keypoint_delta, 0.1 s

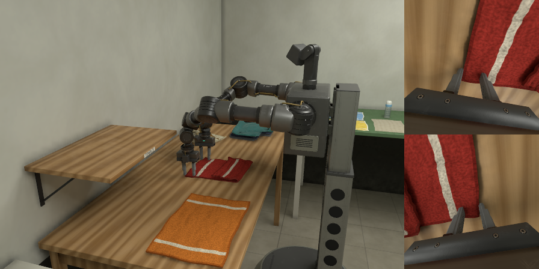R 5 749 1880, 1 99 -16, -95 6 32, 33. L -79 749 1670, 5 100 -1, 95 -5 -32, 39. Base. Camera 765, -1 31 95, 100 2 0

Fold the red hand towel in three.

R502503499492501503508500497 L502504500491501502510500496 B500500500
